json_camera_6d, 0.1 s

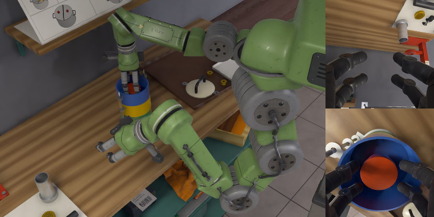R -108 -83 1351, 6 74 67, -3 -67 74, 55, tips 19 -35 147, 18 35 147, -18 35 147, -18 -34 147. L -131 90 991, -58 25 77, -54 59 -60, 35, tips 18 26 147, 18 -26 146, -18 -26 146, -18 26 146. Base. Camera 997, -6 -74 -67
{"right": {"position": [-0.108, -0.083, 1.351], "rotation": [-0.998, 0.068, 0.017, -0.033, -0.670, 0.742], "gripper": 0.055, "thumb": [0.019, -0.035, 0.147], "index": [0.018, 0.035, 0.147], "middle": [-0.018, 0.035, 0.147], "ring": [-0.018, -0.034, 0.147]}, "left": {"position": [-0.131, 0.090, 0.991], "rotation": [0.603, 0.770, 0.208, -0.543, 0.588, -0.600], "gripper": 0.035, "thumb": [0.018, 0.026, 0.147], "index": [0.018, -0.026, 0.146], "middle": [-0.018, -0.026, 0.146], "ring": [-0.018, 0.026, 0.146]}, "base": [0.000, 0.000, 0.000]}

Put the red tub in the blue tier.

{"right": {"position": [-0.108, -0.087, 1.347], "rotation": [-0.998, 0.068, 0.018, -0.033, -0.670, 0.742], "gripper": 0.057, "thumb": [0.019, -0.036, 0.147], "index": [0.018, 0.038, 0.147], "middle": [-0.018, 0.036, 0.147], "ring": [-0.018, -0.037, 0.147]}, "left": {"position": [-0.131, 0.090, 0.991], "rotation": [0.603, 0.770, 0.207, -0.543, 0.587, -0.601], "gripper": 0.036, "thumb": [0.018, 0.026, 0.147], "index": [0.018, -0.026, 0.147], "middle": [-0.018, -0.026, 0.147], "ring": [-0.018, 0.026, 0.147]}, "base": [0.000, 0.000, 0.000]}
